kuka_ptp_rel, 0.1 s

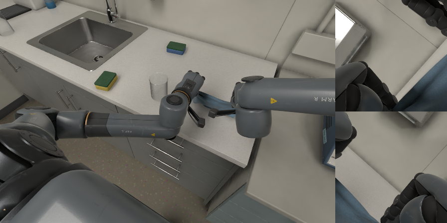R joints 101 40 -104 107 -153 61 -71, 583 37 97, 41 9 -91, 89 18 42, 0, tips 15 37 125, 23 47 124, 6 47 125, -14 43 56. L joints 17 56 -51 120 -30 -64 78, 579 189 92, 60 20 -78, -80 7 -60, 0, tips 16 -35 125, 24 -49 124, 6 -48 125, -14 -43 56. Torso joints 717. Camera 115 38 555, 53 31 -79, 50 -87 0

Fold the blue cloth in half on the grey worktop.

R: PTP_REL {A1 -0.65, A2 -0.65, A3 -0.27, A4 1.05, A5 -1.37, A6 1.73, A7 1.16}
L: PTP_REL {A1 -1.49, A2 0.28, A3 -0.30, A4 0.37, A5 -1.97, A6 0.08, A7 1.03}
L: GRIP(0.4)
